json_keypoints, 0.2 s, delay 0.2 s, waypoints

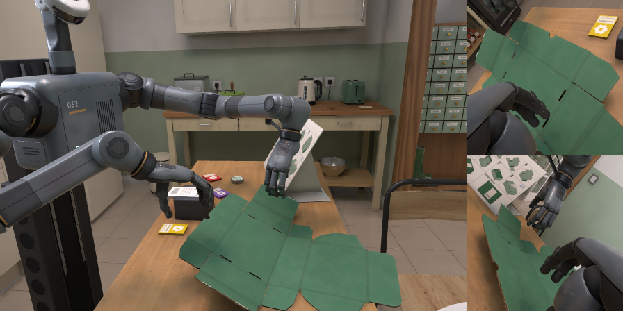R 457 -95 173, 16 15 -98, 72 66 22, 70, tips 17 3 123, 27 90 125, 6 90 124, -16 90 121. L 620 188 139, 2 32 -95, 23 92 32, 69, tips 17 -4 123, 27 -89 125, 6 -90 125, -16 -90 121. Base. Camera 829 -735 522, -34 89 -30, 94 35 -3
{"right": {"points": [438.0, -112.9, 289.7, 424.7, -125.0, 162.8, 489.4, -65.2, 182.4], "thumb": [17.1, 3.1, 123.3], "index": [27.5, 89.9, 124.6], "middle": [5.6, 90.0, 124.4], "ring": [-16.5, 90.2, 121.4]}, "left": {"points": [617.4, 149.3, 252.4, 630.0, 228.8, 152.8, 609.8, 146.5, 124.6], "thumb": [16.9, -3.7, 123.3], "index": [27.5, -89.5, 124.8], "middle": [5.6, -89.6, 124.5], "ring": [-16.5, -90.3, 121.1]}, "base": [0.0, 0.0, 0.000]}

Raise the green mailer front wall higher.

{"right": {"points": [434.6, -113.1, 285.4, 422.1, -124.5, 158.4, 488.8, -67.9, 178.5], "thumb": [17.0, 3.1, 123.3], "index": [27.5, 90.4, 124.6], "middle": [5.6, 89.7, 124.4], "ring": [-16.8, 90.4, 121.4]}, "left": {"points": [615.9, 145.6, 251.5, 632.3, 226.3, 153.6, 610.6, 145.4, 123.7], "thumb": [17.5, -4.7, 124.2], "index": [27.5, -90.4, 124.8], "middle": [5.6, -89.8, 124.5], "ring": [-16.4, -90.4, 121.1]}, "base": [-0.2, 0.0, -0.001]}
